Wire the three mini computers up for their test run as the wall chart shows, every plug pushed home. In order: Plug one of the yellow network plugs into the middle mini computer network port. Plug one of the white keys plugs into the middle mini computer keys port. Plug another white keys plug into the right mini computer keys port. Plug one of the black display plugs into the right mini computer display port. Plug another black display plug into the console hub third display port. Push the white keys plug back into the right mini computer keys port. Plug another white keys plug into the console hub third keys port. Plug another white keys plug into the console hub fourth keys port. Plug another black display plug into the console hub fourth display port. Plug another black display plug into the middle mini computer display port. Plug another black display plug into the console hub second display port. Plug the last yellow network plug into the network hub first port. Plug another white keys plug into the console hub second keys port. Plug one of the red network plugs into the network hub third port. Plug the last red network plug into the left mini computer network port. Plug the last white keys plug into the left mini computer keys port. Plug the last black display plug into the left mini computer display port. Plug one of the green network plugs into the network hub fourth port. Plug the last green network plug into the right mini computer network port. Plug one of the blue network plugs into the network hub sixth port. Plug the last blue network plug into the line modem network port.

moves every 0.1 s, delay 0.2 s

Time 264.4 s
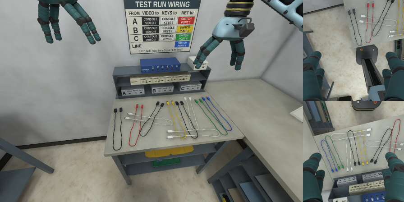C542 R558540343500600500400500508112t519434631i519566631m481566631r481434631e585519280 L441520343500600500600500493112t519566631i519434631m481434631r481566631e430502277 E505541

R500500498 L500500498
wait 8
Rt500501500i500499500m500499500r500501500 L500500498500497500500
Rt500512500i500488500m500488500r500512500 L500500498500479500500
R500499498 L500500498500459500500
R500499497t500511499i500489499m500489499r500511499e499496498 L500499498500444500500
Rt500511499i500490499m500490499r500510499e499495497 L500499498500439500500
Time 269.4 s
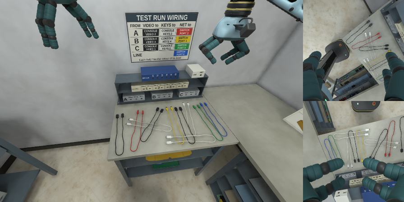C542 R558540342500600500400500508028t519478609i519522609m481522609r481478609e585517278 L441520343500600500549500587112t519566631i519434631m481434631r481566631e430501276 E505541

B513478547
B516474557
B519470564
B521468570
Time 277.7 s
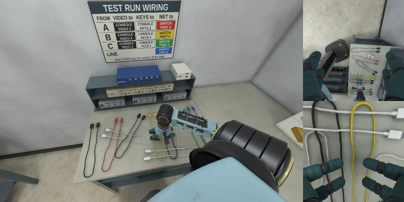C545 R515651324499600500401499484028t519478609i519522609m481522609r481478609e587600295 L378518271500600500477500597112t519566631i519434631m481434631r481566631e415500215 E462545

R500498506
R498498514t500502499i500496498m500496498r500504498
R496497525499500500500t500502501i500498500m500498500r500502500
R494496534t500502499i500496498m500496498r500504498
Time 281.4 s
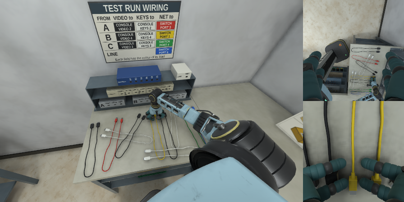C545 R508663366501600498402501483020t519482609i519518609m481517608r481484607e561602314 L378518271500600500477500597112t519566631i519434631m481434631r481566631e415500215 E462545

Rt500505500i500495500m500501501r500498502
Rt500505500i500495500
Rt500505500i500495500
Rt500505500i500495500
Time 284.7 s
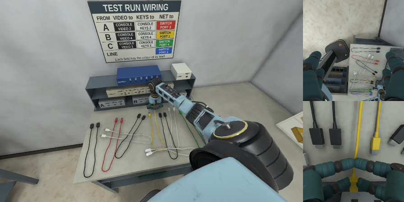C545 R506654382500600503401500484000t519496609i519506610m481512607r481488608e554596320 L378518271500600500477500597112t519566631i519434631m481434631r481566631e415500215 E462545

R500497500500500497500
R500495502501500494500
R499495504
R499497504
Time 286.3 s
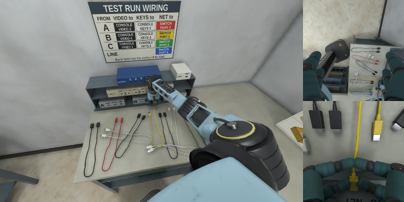C545 R505652391505600503401505484000t519496609i519506610m481512607r481488608e544591325 L378518271500600500477500597112t519566631i519434631m481434631r481566631e415500216 E462545

R501499502
R501499497
R502499497
R501499497
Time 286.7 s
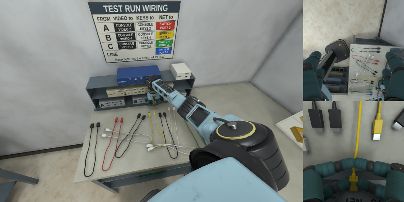C545 R505652391505600504401505484000t519496609i519506610m481512607r481488608e543591326 L378518271501600500477500597112t519566631i519434631m481434631r481566631e415500217 E462545

hold
hold
hold
hold
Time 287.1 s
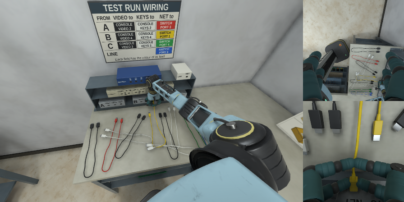C545 R505652389505600504401505484000t519496609i519506610m481512607r481488608e546592324 L378518271500600500477500597112t519566631i519434631m481434631r481566631e415500215 E462545

hold
hold
R501498497
hold
hold
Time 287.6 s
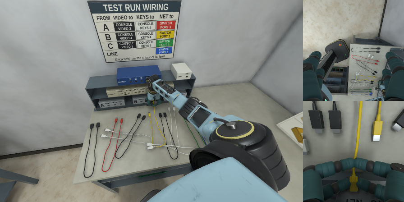C545 R505652389505600503401505484000t519496609i519506610m481512607r481488608e546592324 L378518271500600500477500597112t519566631i519434631m481434631r481566631e415500214 E462545

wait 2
R501498500
R500498502
R500498504
R500498506
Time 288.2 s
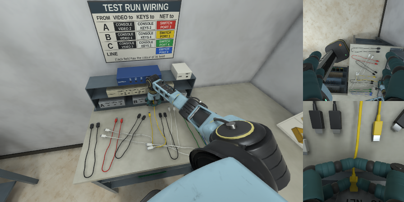C545 R505652389505600503401505484000t519496609i519506610m481512607r481488608e546592324 L378518271500600500477500597112t519566631i519434631m481434631r481566631e416500214 E462545

R500499506
hold
R500499503
R501499502
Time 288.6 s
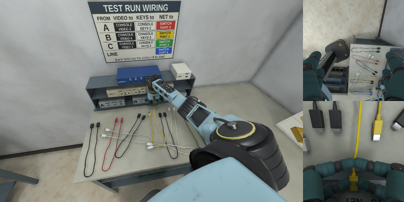C545 R505652391505600503401505484000t519496609i519506610m481512607r481488608e544591326 L378518271500600500477500597112t519566631i519434631m481434631r481566631e415500216 E462545

R501499501
hold
hold
hold
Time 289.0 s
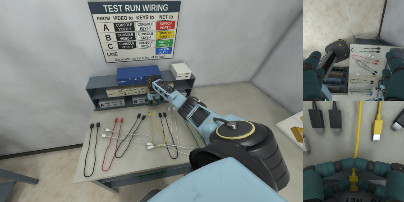C545 R505652391505600504401505484000t519496609i519506610m481512607r481488608e544591325 L378518271501600500477500597112t519566631i519434631m481434631r481566631e415500216 E462545

R501500500
hold
hold
hold
R501499499
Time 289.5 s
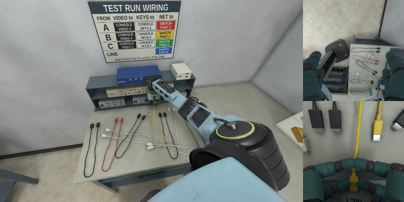C545 R505652390504600504401505484000t519496609i519506610m481512607r481488608e545592325 L378518271500600500477500597112t519566631i519434631m481434631r481566631e415500215 E462545

hold
hold
hold
hold
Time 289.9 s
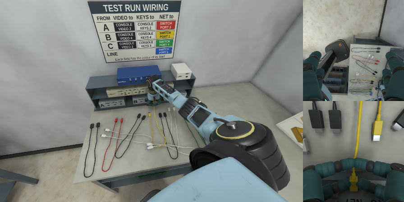C545 R505652390505600503401505484000t519496609i519506609m481512607r481488608e545592324 L378518271500600500477500597112t519566631i519434631m481434631r481566631e415500215 E462545

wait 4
Rt500511490i500483484m500486489r500515488
Rt500502495i500492492m500492495r500508494
Rt500492499i500505498m500501500r500499499
Rt500490500i500511500m500505502r500495501
Rt500488501i500512501m500506502r500494501
Rt500493501i500508501m500505502
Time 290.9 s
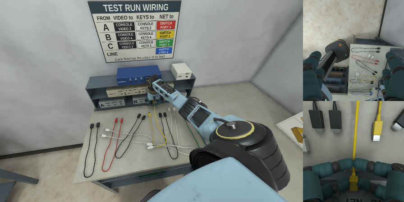C545 R505652390505600503401505484000t519491608i519508608m481513608r481487608e545592324 L378518271500600500477500597112t519566631i519434631m481434631r481566631e415500215 E462545

R500499498m500502501r500498501
hold
R500496498
R500489499
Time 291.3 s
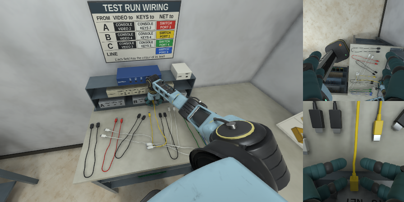C545 R505652390505600503401505484019t519482609i519518609m481518609r481482609e545592324 L378518271500600500477500597112t519566631i519434631m481434631r481566631e415500214 E462545

R501484494t500497500i500503500m500503500r500497500
R502481481
R504483465500497500500t500497500
R504487450499490500500
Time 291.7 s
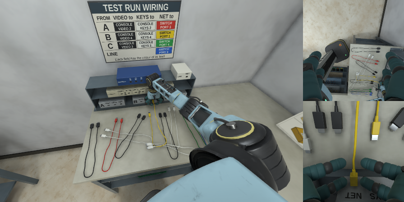C545 R505649389504600504401505484022t519481609i519519609m481519610r481481609e547591324 L378518271500600500477500597112t519566631i519434631m481434631r481566631e415500214 E462545

R504491439498479500500
R503495430497466500500
R502499427496455500500
R501502428495448500500
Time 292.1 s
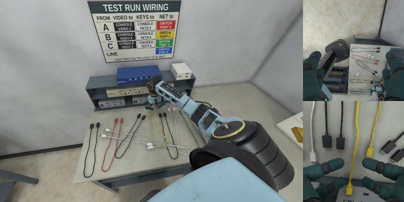C545 R506644372504600505405505469026t519479609i519521609m481521610r481479609e559596319 L378518271501600500477500597112t519566631i519434631m481434631r481566631e415500215 E462545

R500505431495446499500
R499507433495445499500
R498510434495447498500
R497512436495451498500
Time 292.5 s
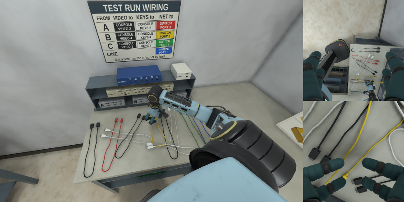C545 R506645349502600504438504421026t519479609i519521609m481521610r481479609e573595314 L378518271501600500477500597112t519566631i519434631m481434631r481566631e415500215 E462545

R497513441496460498500
R496514448497470499500
R497515458498481500500
R498515470
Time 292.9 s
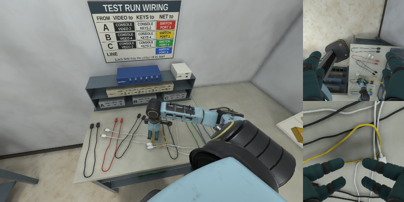C545 R506649328504600501488502401026t519479609i519521609m481521610r481479609e578594312 L378518271500600500477500597112t519566631i519434631m481434631r481566631e415500215 E462545

R499512480499496500500
hold
R500503495
hold
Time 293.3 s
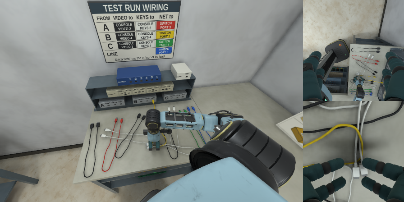C545 R505654319504600501501501400026t519479609i519521609m481521610r481479609e579595310 L378518271500600500477500597112t519566631i519434631m481434631r481566631e415500215 E462545

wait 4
R500500500
hold
R500500500
hold
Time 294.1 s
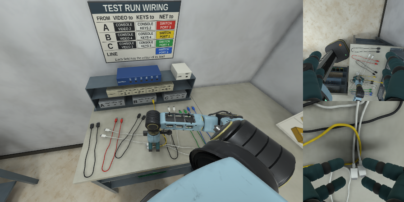C545 R505655318504600500501500400026t519479609i519521609m481521610r481479609e579596310 L378518271500600500477500597112t519566631i519434631m481434631r481566631e415500215 E462545

hold
R499505503500492497500t500501500i500499500m500499500r500501500
R498510507500485495500
R498514508500486495500
R499514506
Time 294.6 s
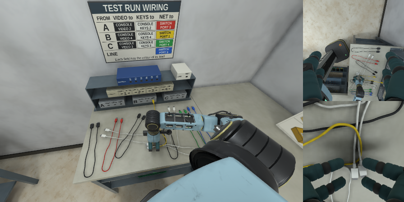C545 R505655318504600500503500400025t519479609i519521609m481521610r481479609e578596310 L378518271500600500477500597112t519566631i519434631m481434631r481566631e415500215 E462545

R501511503501497499500
R502508500
R502505498
R501503497
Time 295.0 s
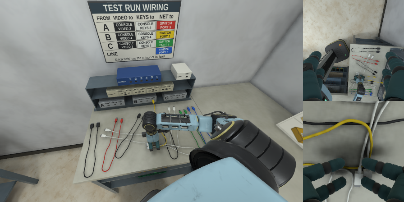C545 R504660321509600501515499401024t519480609i519520609m481520609r481480609e575598310 L378518271500600500477500597112t519566631i519434631m481434631r481566631e415500215 E462545

R501503495
R502503494m500501501
R502503493500500500500
R502502492m500502502
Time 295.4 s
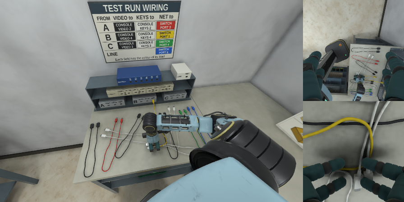C545 R504661321509600501515500401024t519480609i519520609m481519608r481480609e575598310 L378518271500600500477500597112t519566631i519434631m481434631r481566631e415500215 E462545

R502501490
R502501490m500504503
R502501490m500505503
R502501490m500506504
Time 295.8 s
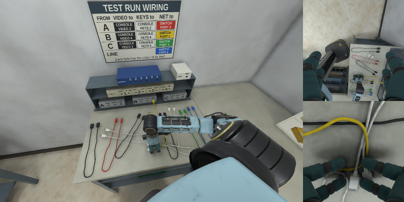C545 R505662318508600501515500401024t519480609i519520609m481517607r481480609e576598310 L378518271500600500477500597112t519566631i519434631m481434631r481566631e415500215 E462545

R502501492
Rm500507505
R501503498
R501505500m500508505
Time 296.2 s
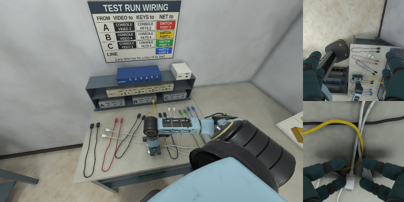C545 R505662315508600501515500401024t519480609i519520609m481517607r481480609e576598309 L378518271500600500477500597112t519566631i519434631m481434631r481566631e415500215 E462545

R501506500
R501506501m500509506
R501506501m500509507
R501506502m500510508
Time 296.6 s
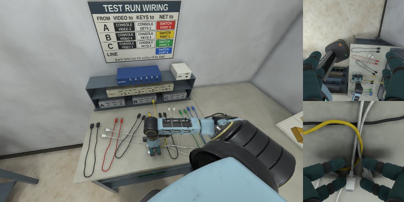C545 R505662316508600501516500401024t519480609i519520609m481518606r481480609e576598309 L378518271500600500477500597112t519566631i519434631m481434631r481566631e415500215 E462545

hold
R502505501t500505500i500495500m500502507r500505500
Rm500499504
Rt500505500i500495500m500498504r500505500
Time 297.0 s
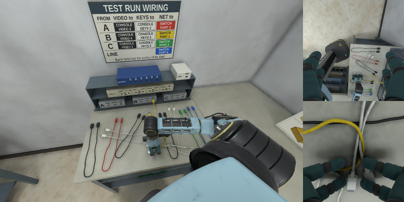C545 R505662316508600501516499401024t519480609i519520609m481518606r481480609e576598310 L378518271501600500477500597112t519566631i519434631m481434631r481566631e415500216 E462545

Rt500504500i500500499m500498503r500504500
Rt500501499i500498499m500499500r500502499
Rt500504498i500493497m500494497r500506497
Rt500506495i500488494m500490493r500510494
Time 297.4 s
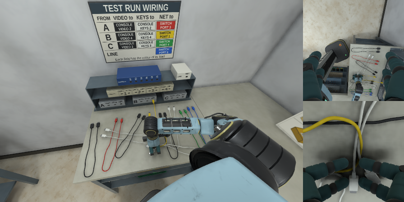C545 R505663317508600501515500401014t519486609i519516609m481515609r481485608e576598309 L378518271501600500477500597112t519566631i519434631m481434631r481566631e415500215 E462545

Rt500507496i500489494m500490493r500511494
Ri500493496m500491494r500510495
Rt500496504i500506505m500499502r500500503
hold
